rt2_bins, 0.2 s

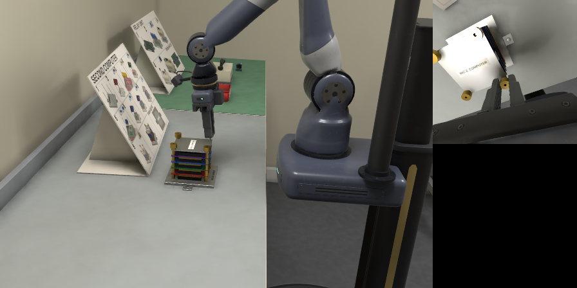R 364 54 115, -14 2 -99, -13 -99 0, 16. Base. Camera 263 1322 605, 6 -92 -38, -100 -8 4

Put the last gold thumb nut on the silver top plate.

0 128 128 126 128 128 128 228 128 128 128
